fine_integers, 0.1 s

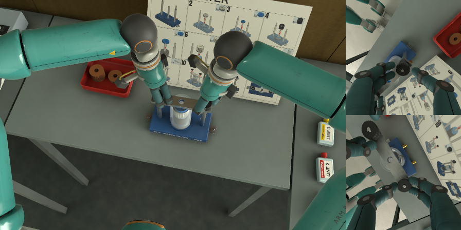R 487 -102 165, 1 12 -99, 84 -53 -6, 19, tips 0 -18 145, 12 18 147, -12 18 146. L 500 22 167, 0 -12 -99, 83 56 -6, 34, tips 0 26 145, 12 -25 146, -12 -25 147. Base. Camera 116 -65 905, 40 5 -91, 13 -99 0
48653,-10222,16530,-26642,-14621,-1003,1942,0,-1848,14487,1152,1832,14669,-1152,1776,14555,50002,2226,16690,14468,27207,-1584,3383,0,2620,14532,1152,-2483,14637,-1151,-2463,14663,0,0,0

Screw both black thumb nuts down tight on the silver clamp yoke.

48736,-10103,16531,-29191,-7765,-575,419,0,443,13484,1151,-66,13871,-1151,-16,13863,49983,2326,16690,7607,30175,-1781,3354,0,2543,14525,1151,-2483,14630,-1152,-2422,14666,1,-5,-1
